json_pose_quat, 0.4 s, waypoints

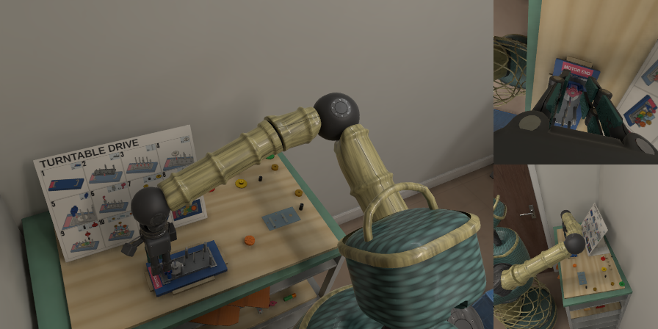R 504 288 101, 0 0 -100, 100 5 0, 30. Camera -80 359 1059, 63 -32 -71, -37 -92 8
{"arm": {"position": [0.504, 0.288, 0.101], "rotation": [0.000, 0.690, 0.724, -0.002], "gripper": 0.030}}

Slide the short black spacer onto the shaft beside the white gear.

{"arm": {"position": [0.542, 0.234, 0.144], "rotation": [0.008, 0.690, 0.724, 0.007]}}
